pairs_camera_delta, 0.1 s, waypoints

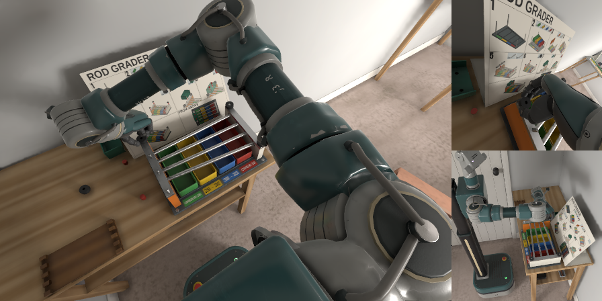R -257 -37 597, -1 52 86, 33 -81 49, 21, tips 15 30 124, 24 64 125, 6 67 125, -10 41 57, -21 40 51. Base. Head -32 59. Camera 628, 0 -52 -85

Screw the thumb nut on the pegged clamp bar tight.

position x=+0 y=+1 z=-1 rotation rx=-0.2 ry=+8.2 rz=+12.6 grip=-14 thumb thumb_x=+1 thumb_y=+17 thumb_z=-5 index index_x=-1 index_y=-7 index_z=-2 middle middle_x=-1 middle_y=-10 middle_z=-4 ring ring_x=+0 ring_y=+0 ring_z=+0 little little_x=+0 little_y=+0 little_z=+0 | base forward=+0 left=+0 turn_left=+0.0
